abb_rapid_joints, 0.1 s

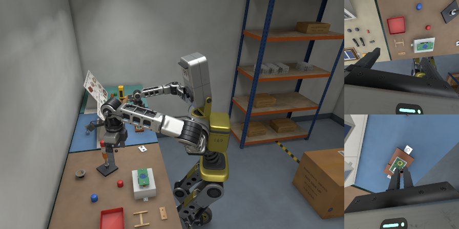R joints 91 56 -100 75 93 -82 42, 509 -386 80, 0 0 -100, -40 -92 0, 10. L joints -4 135 14 85 134 -100 6, 364 415 397, 0 0 -100, 0 -100 0, 110. Torso joints 376. Base. Camera 56 1101 991, 11 -86 -49, -99 -14 2
T_ROB_R: MoveAbsJ [91.2,56.0,-100.0,74.8,93.2,-81.6,42.1], vmax, fine, tool0;
T_ROB_R: g_MoveTo 10.4;
T_ROB_L: MoveAbsJ [-3.6,134.7,14.1,84.6,134.4,-100.2,6.0], vmax, fine, tool0;
T_ROB_L: g_MoveTo 110.0;
Set_torso [375.7];
Set_base [0.0,0.0,0.0];

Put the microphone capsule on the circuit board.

T_ROB_R: MoveAbsJ [89.3,56.0,-100.0,74.3,92.6,-79.7,42.4], vmax, fine, tool0;
T_ROB_R: g_MoveTo 5.1;
